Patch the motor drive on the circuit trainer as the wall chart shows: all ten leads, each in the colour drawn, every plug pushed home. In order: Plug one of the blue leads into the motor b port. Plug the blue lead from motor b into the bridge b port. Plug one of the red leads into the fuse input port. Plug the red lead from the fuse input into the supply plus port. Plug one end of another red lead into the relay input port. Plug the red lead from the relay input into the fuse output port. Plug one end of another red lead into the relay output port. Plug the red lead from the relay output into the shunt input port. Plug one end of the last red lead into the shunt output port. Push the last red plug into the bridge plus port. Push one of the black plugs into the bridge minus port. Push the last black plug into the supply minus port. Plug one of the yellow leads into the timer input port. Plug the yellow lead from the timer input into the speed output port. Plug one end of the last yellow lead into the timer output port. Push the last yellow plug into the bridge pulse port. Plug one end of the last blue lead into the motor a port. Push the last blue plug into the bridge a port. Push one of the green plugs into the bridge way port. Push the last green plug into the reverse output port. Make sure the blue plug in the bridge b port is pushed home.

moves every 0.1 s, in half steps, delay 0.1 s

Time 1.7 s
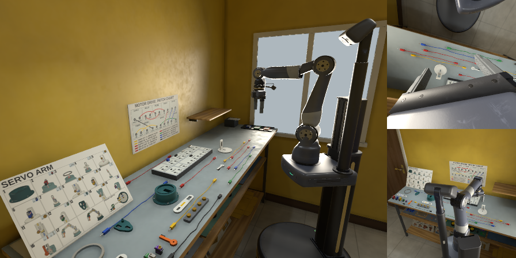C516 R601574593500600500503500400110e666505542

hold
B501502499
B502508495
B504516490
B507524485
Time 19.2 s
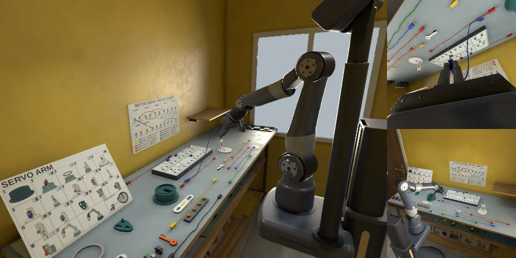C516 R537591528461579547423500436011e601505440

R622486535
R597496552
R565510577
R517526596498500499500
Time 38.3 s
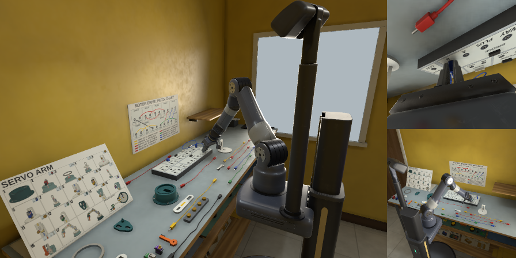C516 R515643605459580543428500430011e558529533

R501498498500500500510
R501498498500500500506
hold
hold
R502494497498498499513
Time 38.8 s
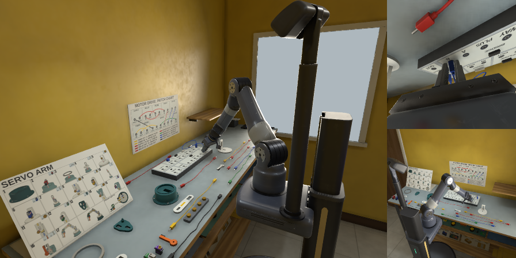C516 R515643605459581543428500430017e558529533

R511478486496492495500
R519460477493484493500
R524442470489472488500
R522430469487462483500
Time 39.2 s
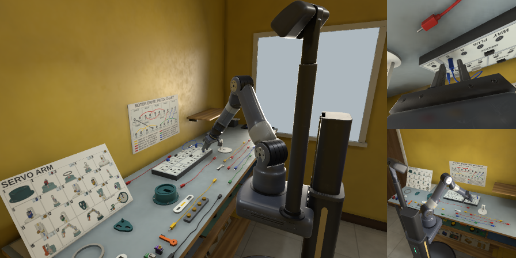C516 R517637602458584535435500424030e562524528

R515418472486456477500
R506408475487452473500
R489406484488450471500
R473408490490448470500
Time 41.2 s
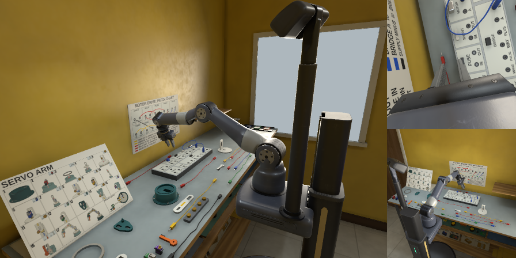C516 R458632597521586547592499461030e512561523

R481554519517472496500
R494540517510482499500
R501518510
R502504504502498501500
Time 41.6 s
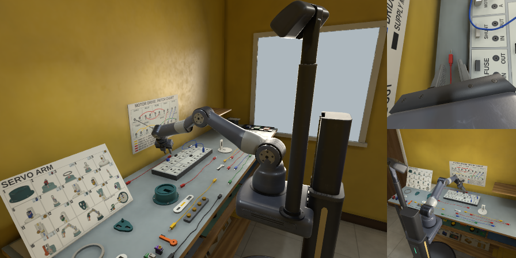C516 R454643600514580559598499478030e510564523

hold
hold
hold
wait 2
R503498502
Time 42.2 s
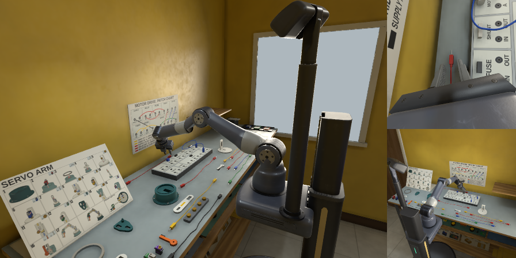C516 R454643601513580559598500478030e510564523

hold
hold
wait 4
R502512508
R503524518500498500500
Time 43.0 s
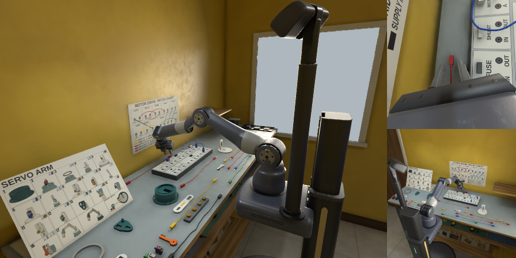C516 R454644601513580559598500479030e510565523

R505530522
R503526521
R503522514
R504514509
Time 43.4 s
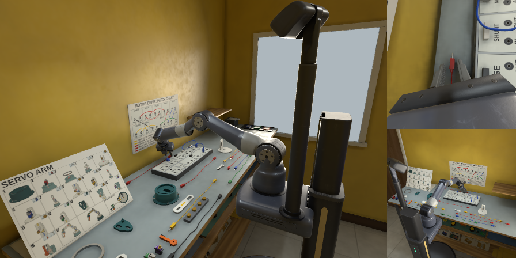C516 R454649605513580559598499479030e510570526

R502508504
R502506501500500500470
hold
hold
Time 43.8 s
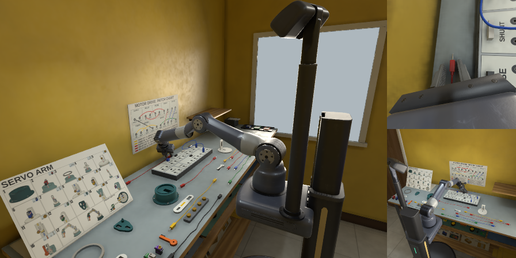C516 R454652607513580559598500479022e510573526

hold
hold
hold
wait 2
R507480497
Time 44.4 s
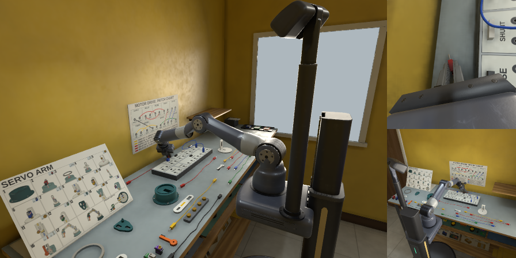C516 R454652607513580559598500479011e510573526

R509456494497502501500
R512438481491510504500
R519442467480520506500
R517452461473528509500
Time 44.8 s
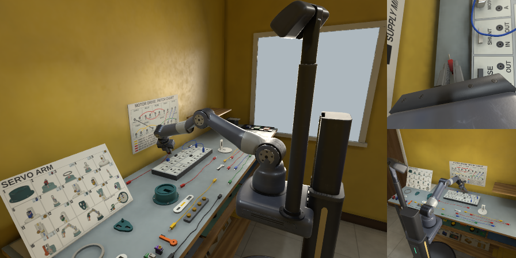C516 R457641602515584552596500472011e512564525

R515462462468534513500
R515470462467536515500
R515474462469534516500
R512480465472530515500
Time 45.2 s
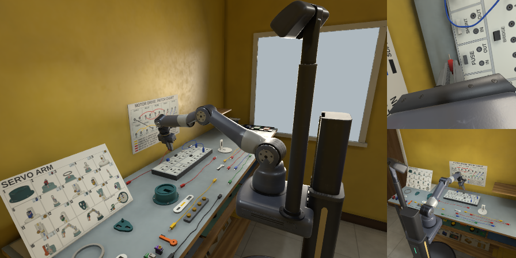C516 R459634594516595527586501448011e515561527

R510484473478524512500
R505490484489514507500
R504496493
hold
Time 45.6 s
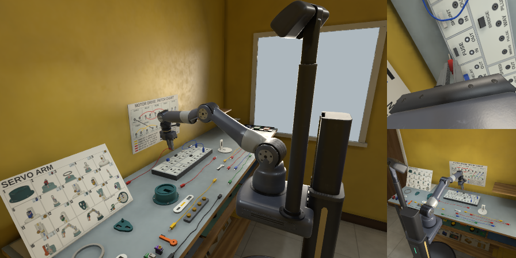C516 R461632591512598515579500439011e517559529

hold
hold
B500495500
B500481500
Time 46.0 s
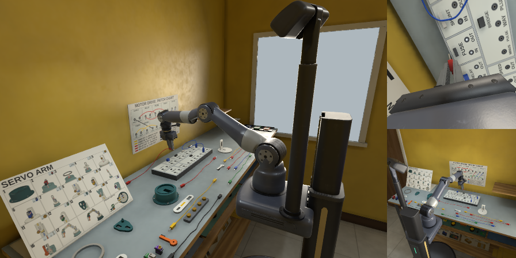C516 R461632591513598516579500439011e518559529

B500466500
B499458500
B499461500
B500473500
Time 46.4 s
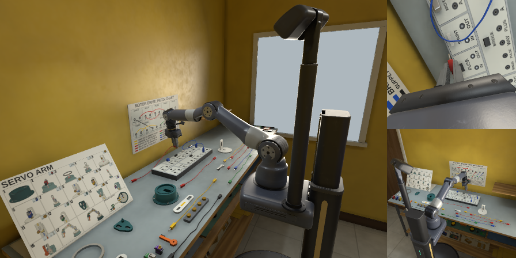C516 R470632606512598515579500439011e526559543

B500488500
hold
hold
hold
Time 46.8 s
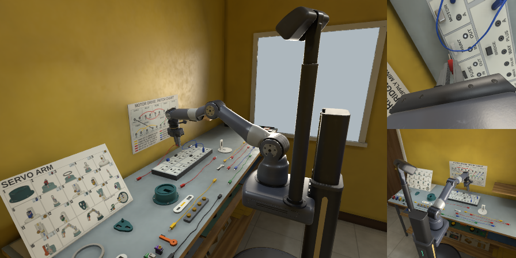C516 R471632607512598516579500439011e527559545

hold
hold
hold
R503496488493508507500
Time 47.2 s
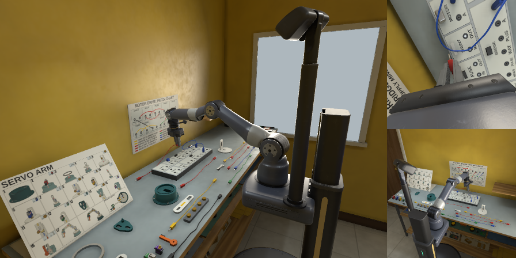C516 R471632608512598516579500439011e527559546

R506494475484516514500
R509492468478524519500
R507492462474528526500
R509490459473532532500
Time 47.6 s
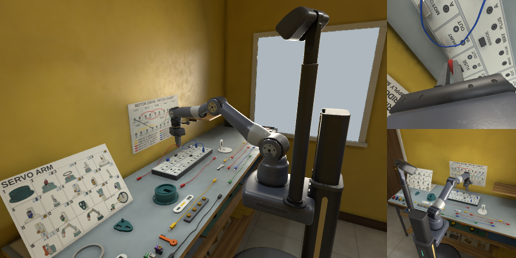C516 R472632602502600502570500428011e531555546

R509490456472536537500
R512490455473536540500
R515490457474536541500
R517490459478536543500
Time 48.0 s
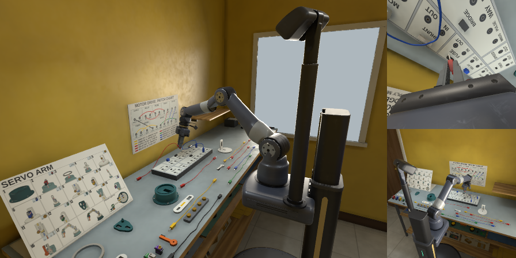C516 R474630592472595486548501412011e541542545

R517494459481536545500
R512508463487534544500
R503520469491532541500
R497524482492528535500
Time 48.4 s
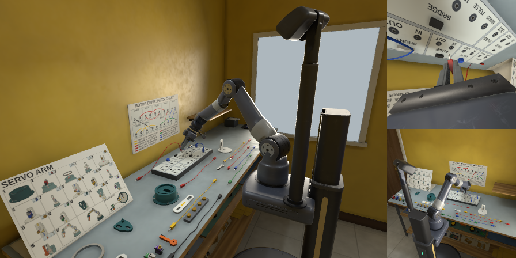C516 R476631584439578487522501403011e551531542

R495522492495522527500
R496518495497516519500
R497514498499512513500
R498508499500506507500
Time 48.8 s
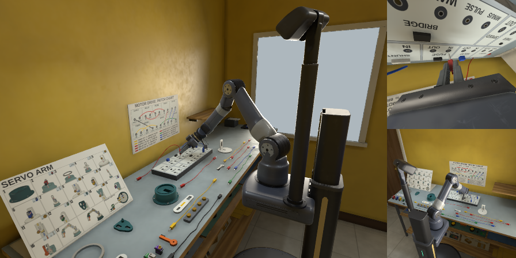C516 R476636582425566495507500400011e552532544

hold
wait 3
R501498498
R499498497
hold
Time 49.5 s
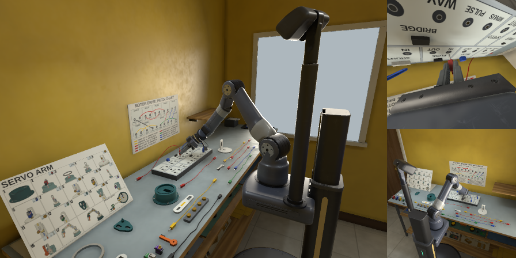C516 R475637582423564496505500400011e551532544

R501498498
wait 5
R502500501
R502506501
R499508502
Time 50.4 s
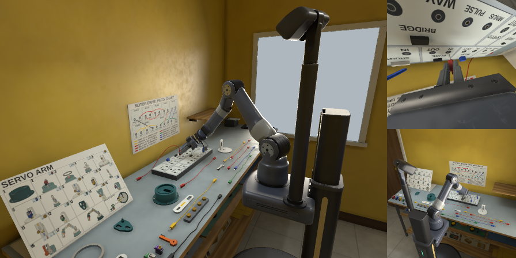C516 R475637582423564496505500400011e551533544

R496506500
R497504498
R498504499
R500504500
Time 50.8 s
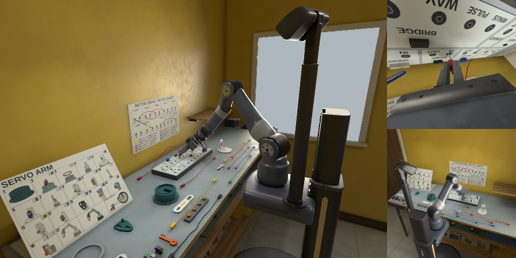C516 R474639582423564496505500400011e550534545

R501504498
R503506499
R503510499
R503512499
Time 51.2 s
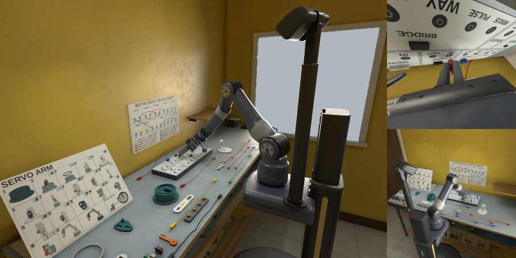C516 R474640582423564496505500400011e550535546

R503514499
R503514499
R503516499
R503520499
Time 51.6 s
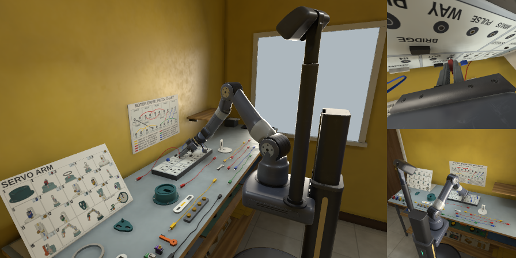C516 R474641582422563496506500400011e549536547

R503522499
R503524499
R503524499
R503528499
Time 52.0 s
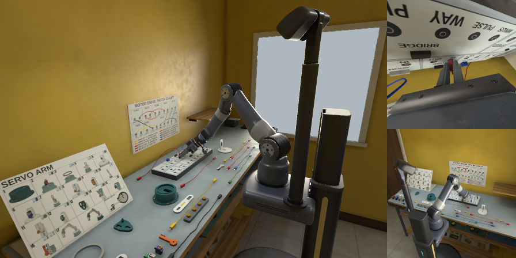C516 R474643582422562496506501400011e549537547

R500500500499500497500
R500500500
hold
hold
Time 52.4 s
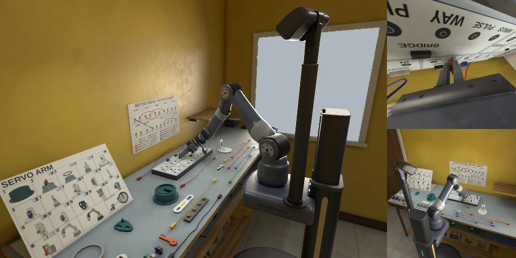C516 R474643582422563495506500400011e549537547

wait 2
R502500501501502498510
R502502501500502496506
hold
R501498498500500500500
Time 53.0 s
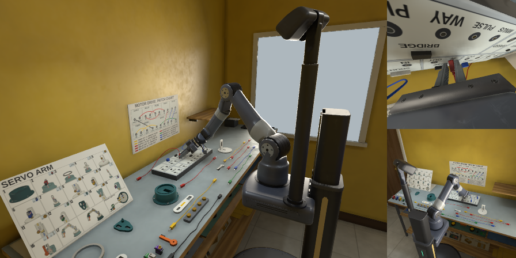C516 R474643582423564496505500400017e549536547

R504494498500502500513
R517484499500510493500
R532476499501518484500
R536470495499524478500
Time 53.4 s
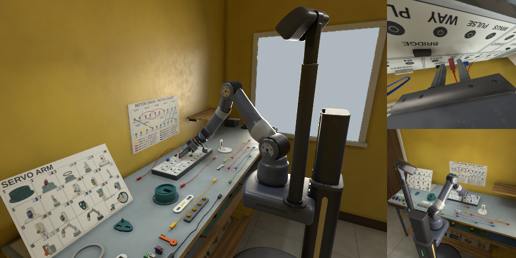C516 R478640582427568502498500400030e551532543

R534470491497528475500
R526472488496528476500
R518476486496526481500
R509482482496522483500
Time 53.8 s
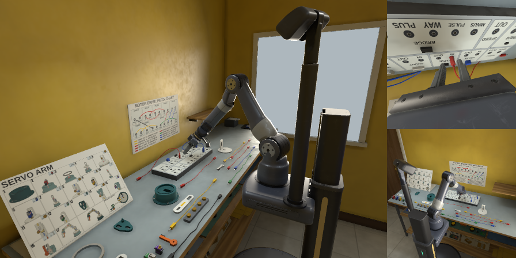C516 R484634580441580514477500403030e555523532

R501486479496518483500
R494490480495518485500
R489492479494518487500
R487496480494518487500
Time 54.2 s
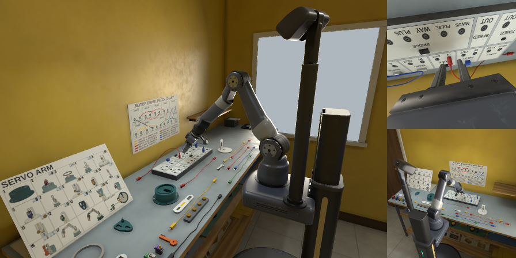C516 R483632576451585518466500406030e554521528

R483498478493522484500
R477500473491526480500
R471502470488532478500
R465502466483538475500
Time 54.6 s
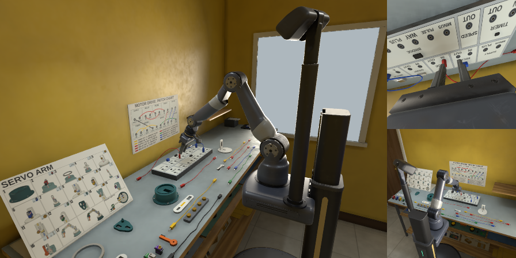C516 R478632570466592520450500414030e550521523

R458504462478544472500
R453504458475546472500
R453504458473546476500
R453504458469546478500
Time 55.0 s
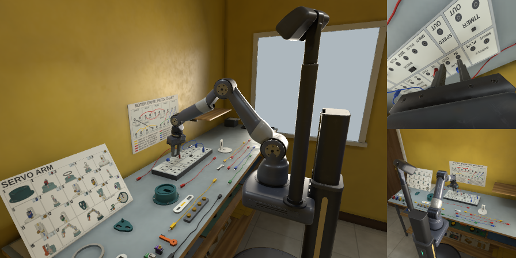C516 R466633561494599508421500438030e534532523

R453506458467546481500
R452506460466544483500
R451504465466544486500
R450504466464546489500
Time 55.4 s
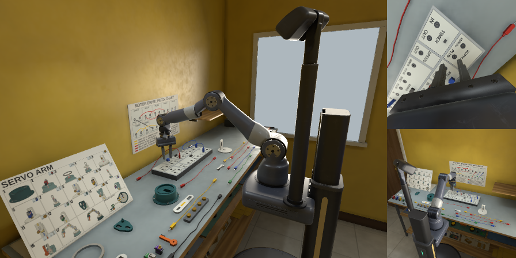C516 R455634553506598483405500469030e522548527

R450506466462546493500
R449506468462544497500
R448504467461544502500
R446504469462546504500
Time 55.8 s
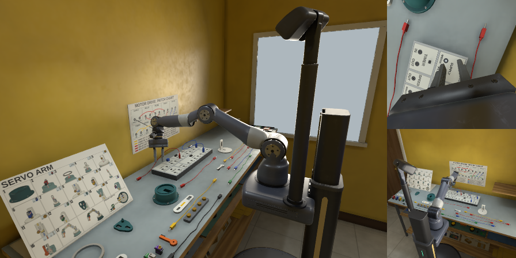C516 R444635546501591458400500499030e517561531

R445506470462546507500
R445506470463546510500
R447508471466546512500
R448514470470540514500
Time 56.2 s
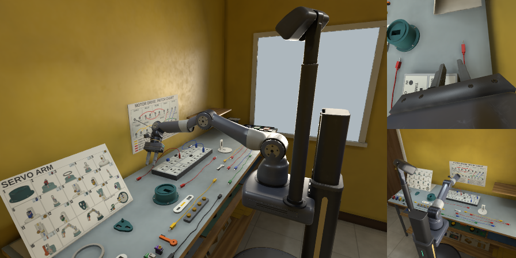C516 R431637539475573437407500537030e516570535

R450520471474534515500
R462528474484524511500
R477528481491514506500
R490516489
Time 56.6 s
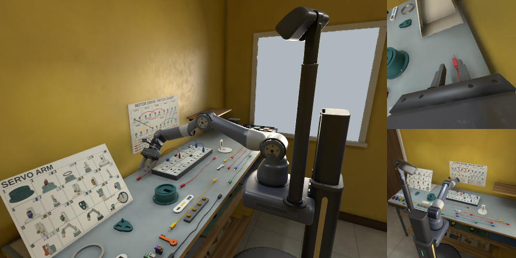C516 R422643533458562434416500554030e514573535

R497504498501504503500
hold
R504500500500500500500
hold
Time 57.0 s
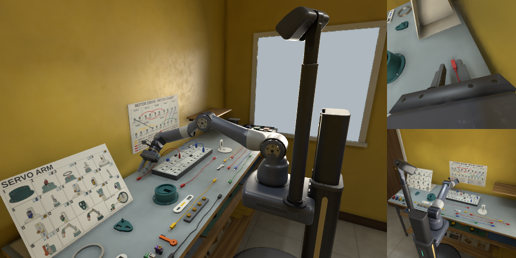C516 R421644532457562434416500555030e514573534

R502498501
hold
hold
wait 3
R496510495500496500500
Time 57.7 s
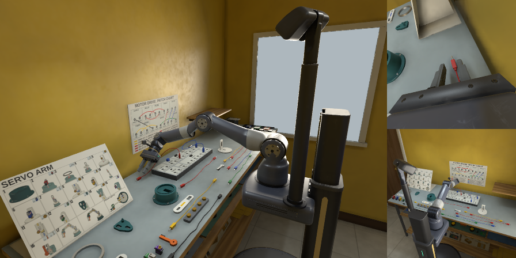C516 R421644532457562434416500555030e514573534

R492522490500492500500
R490528486500492500500
R490524486
R494518487500496500500
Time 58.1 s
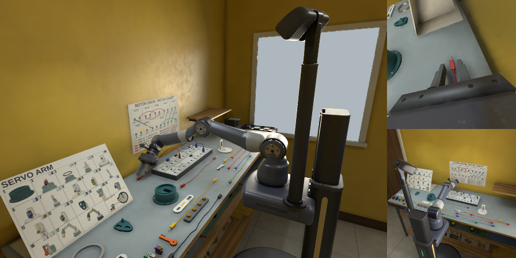C516 R419650530460562432414500551030e512582534

R498512492
R499508497
R500506500501500503470
hold
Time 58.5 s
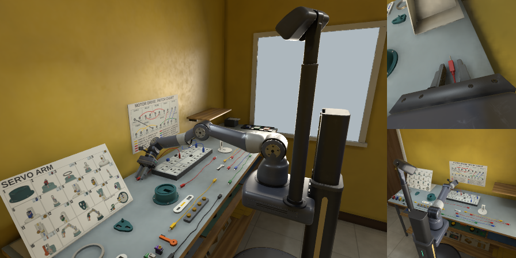C516 R418652529461562432413499549030e511585533

hold
R502502501500502500500
hold
hold
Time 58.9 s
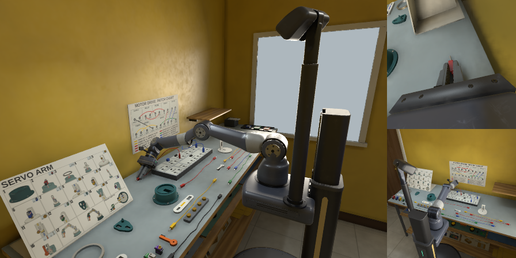C516 R418652529461561432413500550011e511585533

hold
hold
R503478502
R508452505503498499500
R526438512511492493500
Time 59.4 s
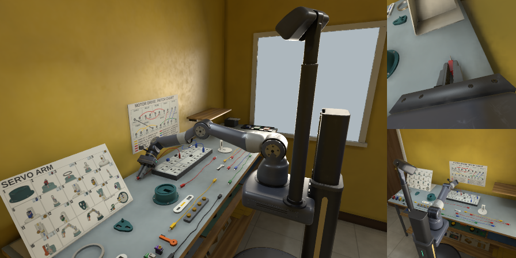C516 R418649529461562432413499550011e511583533

R543448518522484488500
R547464520533476485500
R543480518541470483500
R541486517546470484500
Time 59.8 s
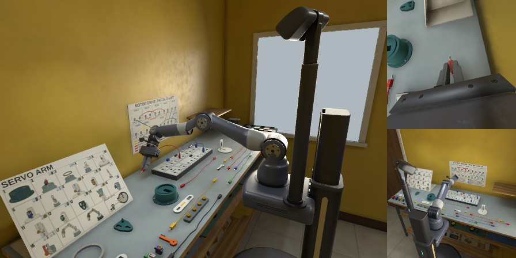C516 R428639533479580443406499534011e513570531

R543486518547470485500
R543486518547468489500
R543488518548468492500
R543488518549470493500
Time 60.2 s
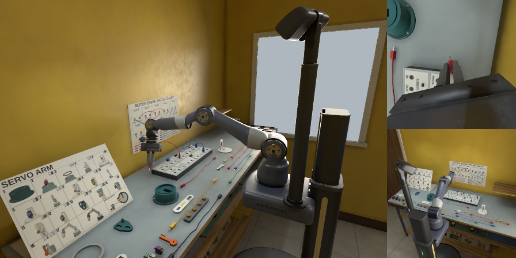C516 R436637537494595468401499514011e514562525

R542486519552470497500
R542486519549468500500
R542486519549468505500
R540488518548470507500
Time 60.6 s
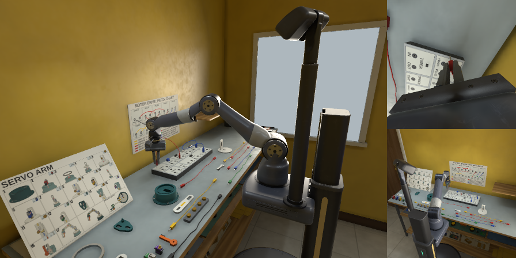C516 R446634542498600509401499487011e521543514

R541490521549470509500
R539498525547470511500
R535506527544470513500
R527512524538474515500
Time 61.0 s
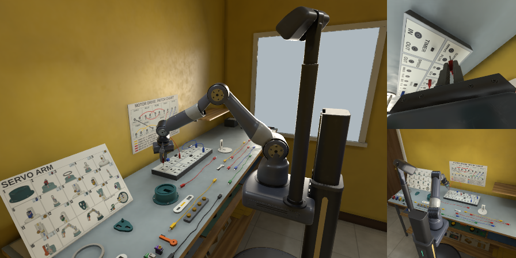C516 R454634547484590541407500464011e529532507

R519514522532480513500
R513514517522486509500
R510510514515490507500
R507504507507494504500
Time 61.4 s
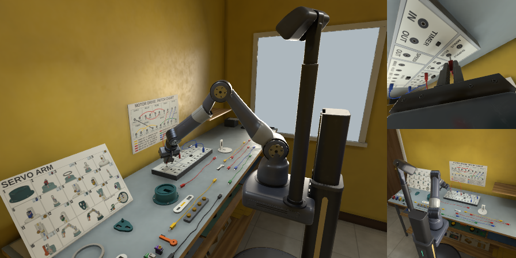C516 R457637550472580553412500453011e531530506

hold
hold
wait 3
R503500502
hold
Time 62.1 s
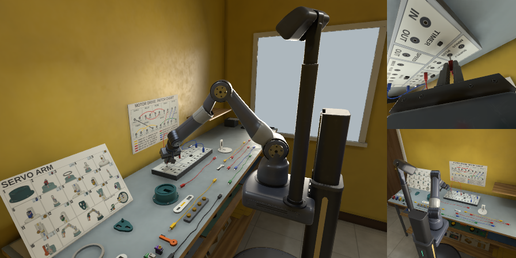C516 R457637551471579553412500452011e531530506

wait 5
R502500501
R500502504
R498504506
R498504506
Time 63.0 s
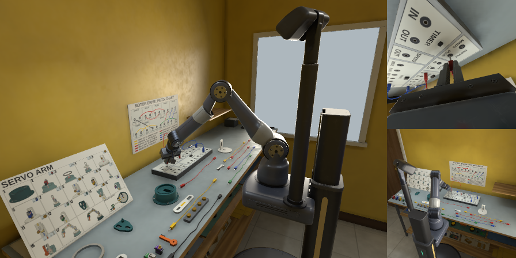C516 R457638551471579553412500452011e531530507

R500504504
R501504503
R502504501
R503506499
